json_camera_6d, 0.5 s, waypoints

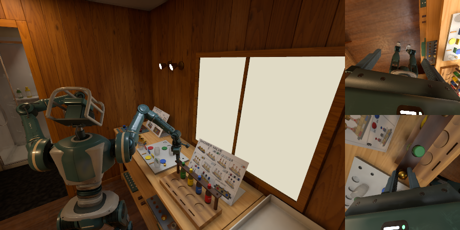R 45 342 1191, 9 94 33, -18 34 -92, 27. L -669 55 1192, 0 94 34, 99 -6 15, 110. Base. Camera 893, 0 -94 -34
{"right": {"position": [0.045, 0.342, 1.191], "rotation": [0.979, -0.022, -0.203, -0.184, 0.338, -0.923], "gripper": 0.027}, "left": {"position": [-0.669, 0.055, 1.192], "rotation": [-0.163, -0.337, 0.927, 0.987, -0.058, 0.152], "gripper": 0.110}, "base": [0.000, 0.000, 0.000]}

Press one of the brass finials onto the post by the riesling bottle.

{"right": {"position": [0.039, 0.333, 1.190], "rotation": [0.977, -0.017, -0.214, -0.196, 0.337, -0.921], "gripper": 0.040}, "left": {"position": [-0.669, 0.055, 1.192], "rotation": [-0.163, -0.337, 0.927, 0.987, -0.058, 0.152], "gripper": 0.110}, "base": [0.000, 0.000, 0.000]}
